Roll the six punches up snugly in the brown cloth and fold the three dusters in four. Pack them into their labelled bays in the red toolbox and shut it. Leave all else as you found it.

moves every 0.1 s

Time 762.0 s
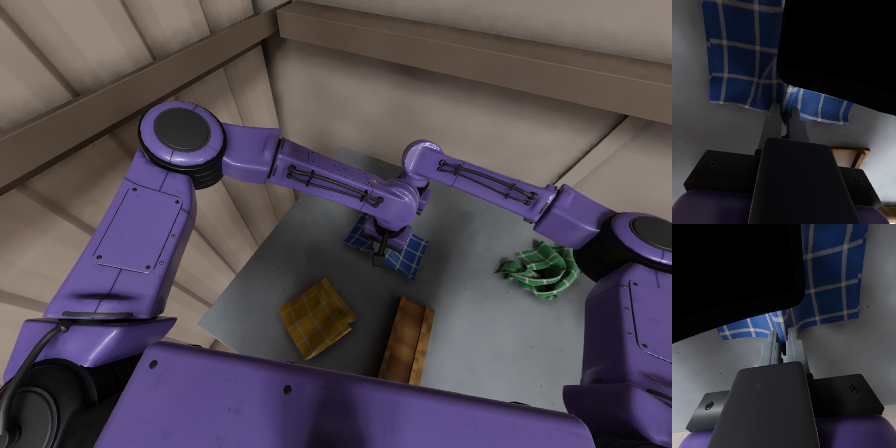C556 R543638348498600496414500551012e601573289 L528638324504600506586500449012e450550316 E509556

R495487503499500501500 L495487503
R497491502 L497491502
R498494501 L498495502
hold
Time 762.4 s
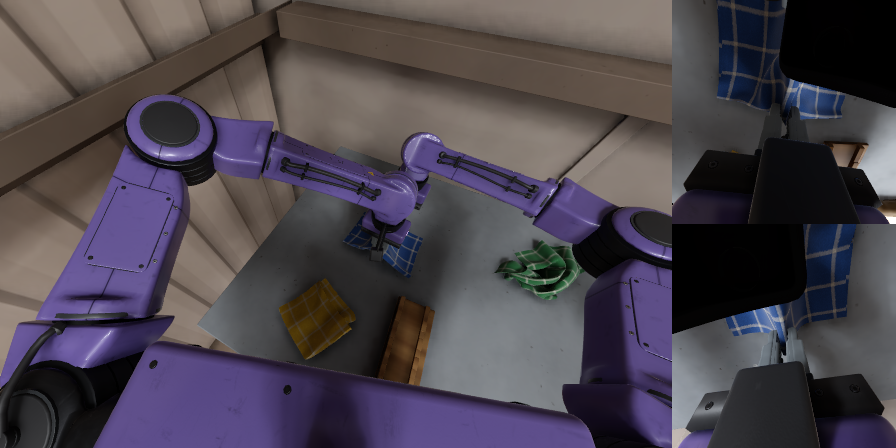C556 R542635348497600496414500551012e600571290 L527635325504600506586500449012e448548315 E509556

L499499500
hold
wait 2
R499499501500501500500 L499499501500501500500
R498497502500502500500 L497497503500502500500
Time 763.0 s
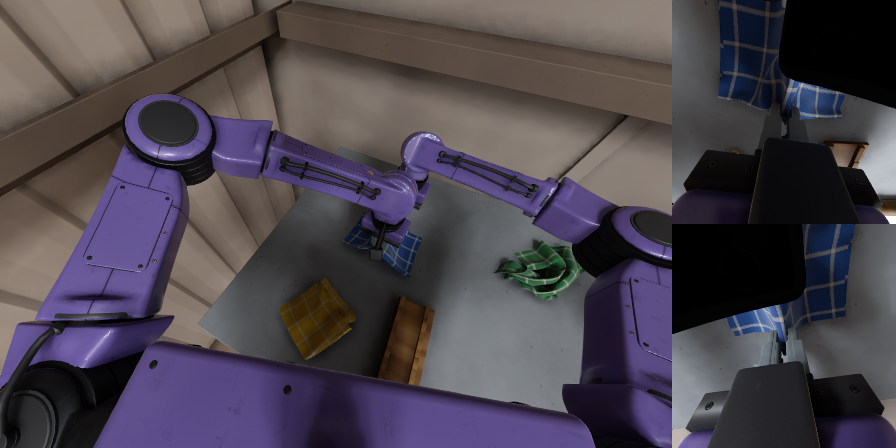C556 R541635349497600495414500552012e600571290 L527635325504600506586500448012e448548315 E509556

R497493505500503500500 L495493506500503500500
R495489507500504500500 L492489509500504500500
R493485509500506500500 L489485512500506500500
R491482511500507500500 L486482515501507500500
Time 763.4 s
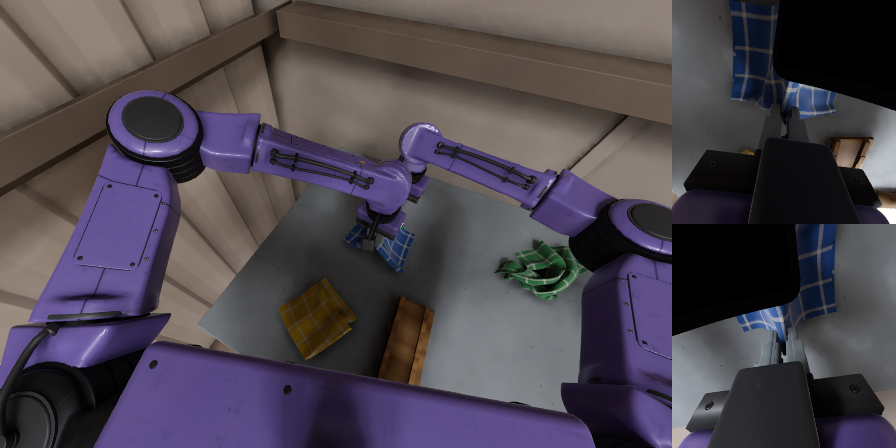C556 R539631351497600496418500557012e598568291 L524631328504600506582500443012e444547315 E509556

R491480512500508500500 L485480517501508500500e481498500
R490479513500508500500 L485479518500508500500e481499500
R491479513500508500500 L484479519500508501500e482500500
R491479513501508500500 L484479519500508501500
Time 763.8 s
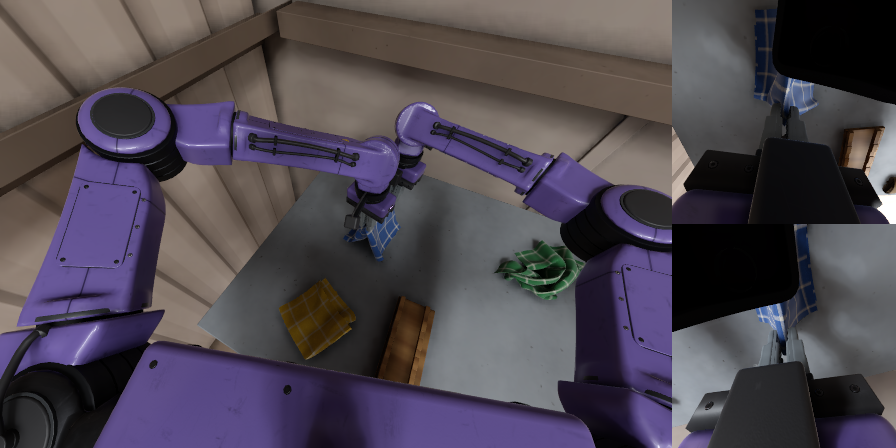C556 R536623356496600496424500565012e593564294 L518623335505600506576500435011e437546315 E509556

R491479512501508500500 L484480518500508501505
R491480512500508500500 L485481517500508500500
R492482511500507500500 L487483515500507500500
R493486509500506500500 L490485512500506500500
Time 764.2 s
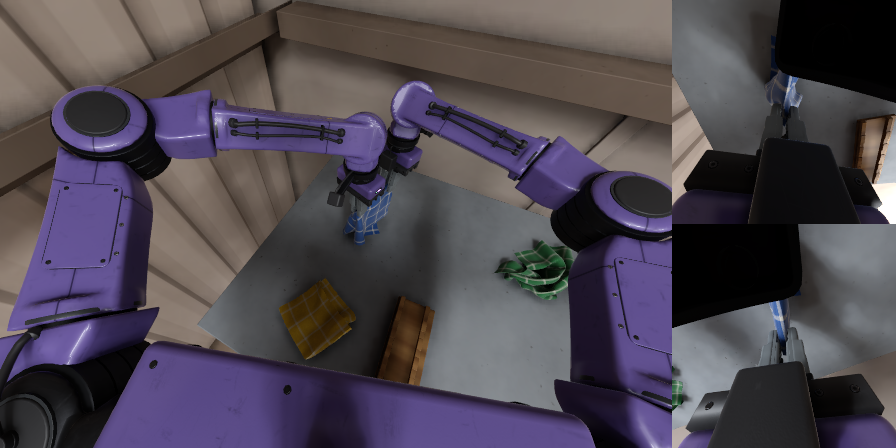C556 R533616360496600496431500572012e587560296 L513616341505600505569500428010e432545315 E509556

R496490506 L493490508500504500500
R498494504500503500500 L496493505
L498497502500501500500
hold
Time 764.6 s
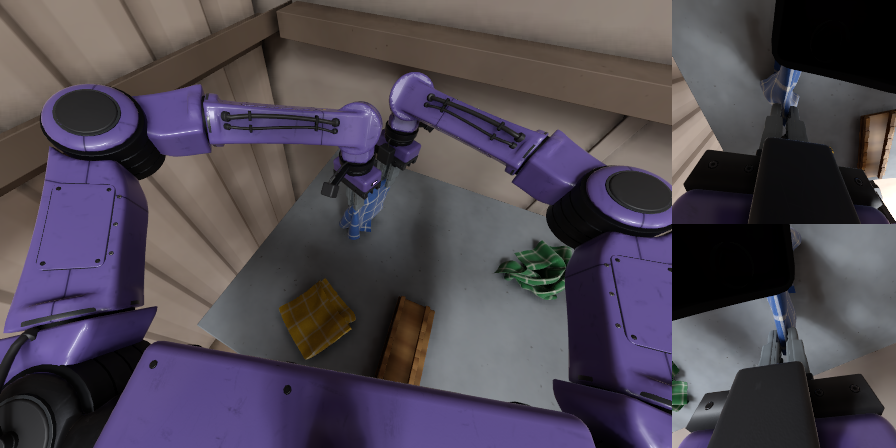C556 R532614362496600497433500574012e584559297 L511614343505600505567500426010e430544314 E509556

hold
hold
L500500500
hold
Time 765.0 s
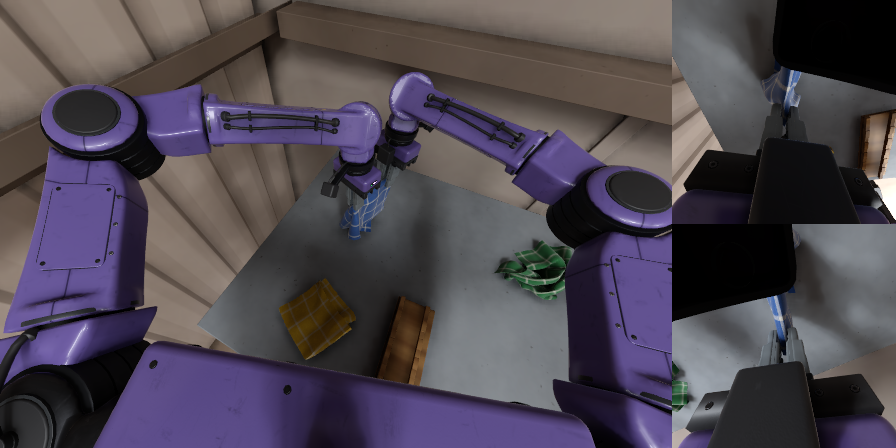C556 R532614362496600497433500574012e585559296 L511614343505600505567500426010e430545314 E509556

hold
hold
hold
hold
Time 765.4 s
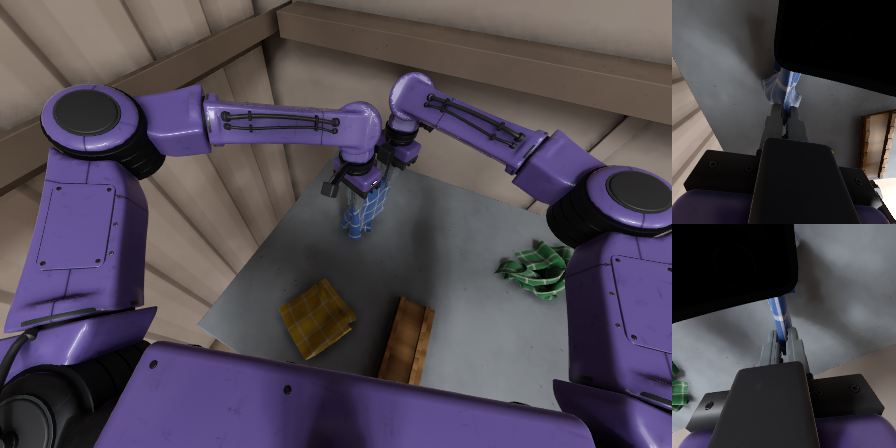C556 R532614362496600497433500574012e585559296 L511614343505600505567500426010e430545314 E509556

hold
hold
hold
hold
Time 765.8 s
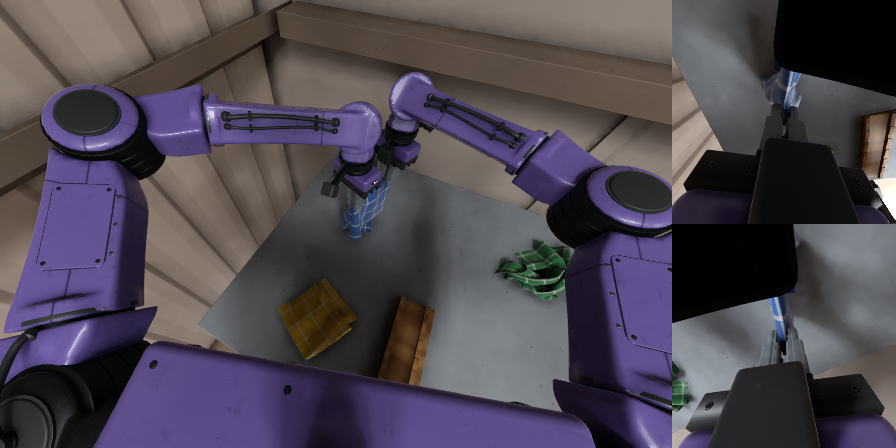C556 R532614362496600497433500574012e585559296 L511614343505600505567500426010e430545314 E509556

hold
hold
hold
hold
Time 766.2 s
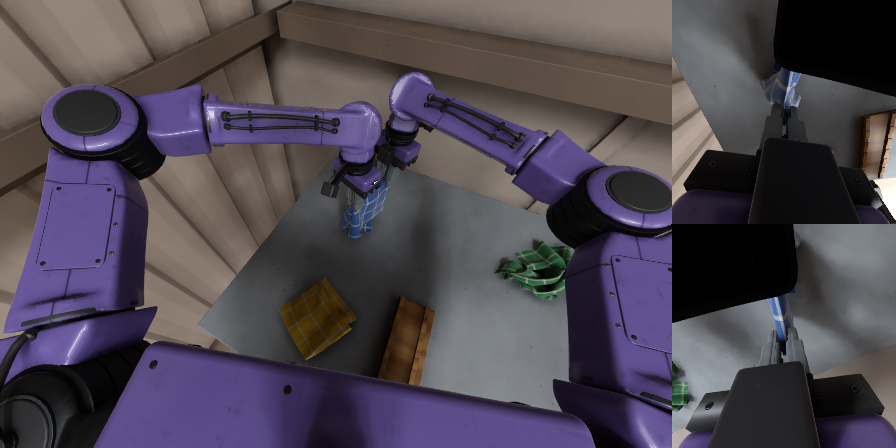C556 R532614362496600497433500574012e585559296 L511614343505600505567500426010e430545314 E509556

hold
R500499500500500500490
hold
hold
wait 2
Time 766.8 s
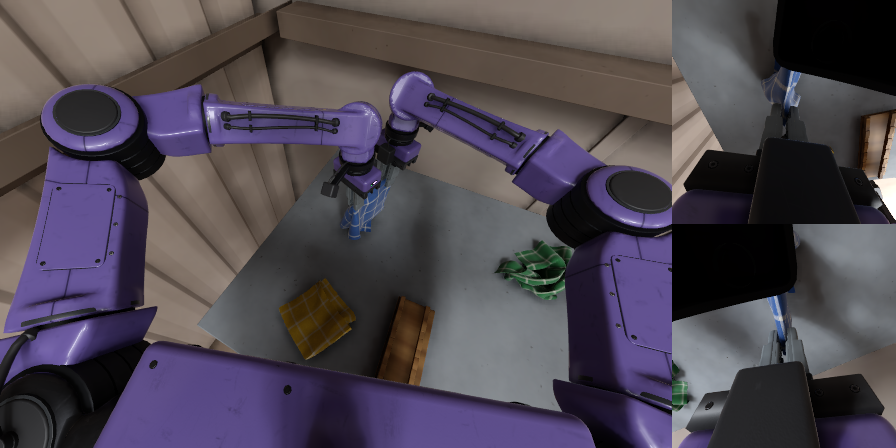C556 R532614362496600497433500574011e585559296 L511614343505600505567500426010e430545314 E509556

hold
R502498498501499499500 L499497499500501500540
R505494496501498499500 L498494497500502500500
R510487493502495498500 L497488494500504499500
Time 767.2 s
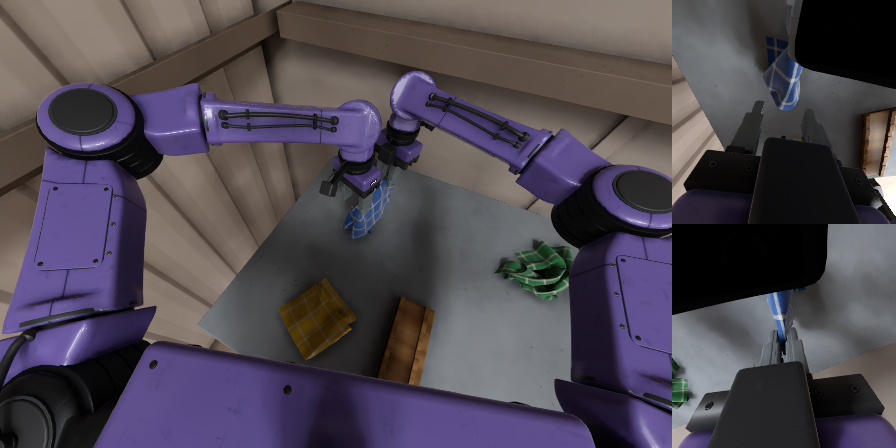C556 R533613361497600498432500573011e586558296 L511613342506600505566500425050e429544314 E509556

R515481489502493498500e517493492 L496483491499506497500e488498497
R519474485502489498500e521491488 L497480492499510495500e484502498
R522469483501485498500e523489486 L498481494498513493500
R521468483501481498500e521488486 L501486497499515491500
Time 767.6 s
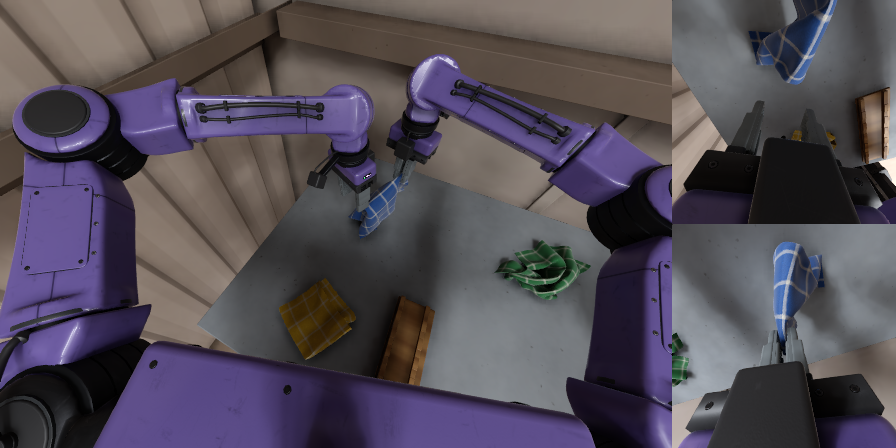C556 R540603356499600500421499562011e593554292 L510606340513599502555494417050e424544313 E509556

R519469484500479499500e518490487 L503491500499516488500
R515472485499479500500 L504494502499516487500
R513474486499479500500 L505495503499515486500
R512477487499479500500 L505495503499515485500
